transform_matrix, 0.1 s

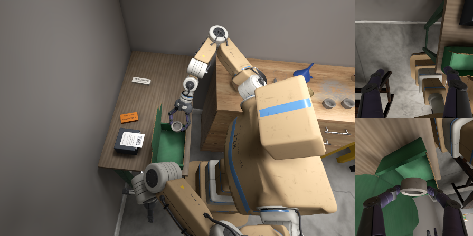R 349 -192 987, 22 51 -83, -86 51 9, 52, tips 0 -35 146, 0 33 146. L 431 168 1085, 0 0 -100, 0 -100 0, 126, tips 0 75 146, 0 -74 147. Base. Camera 362 251 1856, -1 -49 -87, -100 -3 3
right matrix: -0.466 -0.856 0.223 0.349 -0.690 0.510 0.514 -0.192 -0.554 0.085 -0.828 0.987; gripper: 0.052; thumb: 0.000 -0.035 0.146; index: 0.000 0.033 0.146
left matrix: 1.000 0.000 -0.001 0.431 0.000 -1.000 0.001 0.168 -0.001 -0.001 -1.000 1.085; gripper: 0.126; thumb: 0.000 0.075 0.146; index: 0.000 -0.074 0.147
base: 0.000 0.000 0.000

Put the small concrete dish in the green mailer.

right matrix: -0.353 -0.919 0.176 0.357 -0.719 0.386 0.578 -0.137 -0.599 0.077 -0.797 0.985; gripper: 0.037; thumb: 0.000 -0.025 0.145; index: 0.000 0.020 0.144
left matrix: 1.000 0.000 0.000 0.431 0.000 -1.000 0.000 0.168 0.000 0.000 -1.000 1.085
